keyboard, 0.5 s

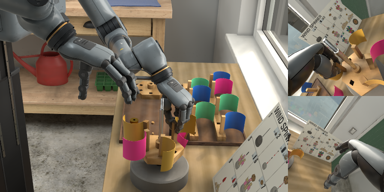R -70 433 832, 21 98 -7, 93 -22 -29, 96, tips 17 -13 122, 29 106 123, 6 107 125, -18 107 121. L 103 655 1061, 4 100 -2, -80 4 60, 0, tips 16 -34 123, 24 -56 125, 6 -45 63, -14 -43 56. Base. Camera 812, 1 47 88, 100 -2 0

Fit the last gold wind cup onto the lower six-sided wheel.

L> z7 thumb -2 15 3 index 2 -15 3 middle 0 1 1 ring 0 1 1
